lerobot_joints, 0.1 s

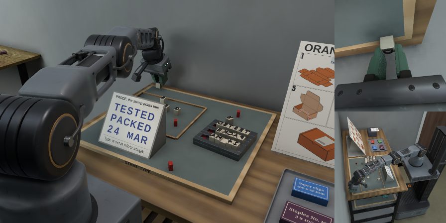R joints -19 80 24 -10 54 24, 749 213 41, 40 -1 -92, 2 100 0, 19. Torso joints 513. Base. Camera -141 -353 469, 75 45 -47, 52 -86 0
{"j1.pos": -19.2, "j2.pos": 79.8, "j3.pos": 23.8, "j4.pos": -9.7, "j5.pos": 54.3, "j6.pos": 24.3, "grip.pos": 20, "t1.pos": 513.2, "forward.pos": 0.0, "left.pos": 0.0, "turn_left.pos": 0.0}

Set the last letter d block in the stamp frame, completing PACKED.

{"j1.pos": -19.3, "j2.pos": 77.8, "j3.pos": 25.5, "j4.pos": -9.8, "j5.pos": 54.8, "j6.pos": 24.0, "grip.pos": 14, "t1.pos": 513.3, "forward.pos": 0.0, "left.pos": 0.0, "turn_left.pos": 0.0}
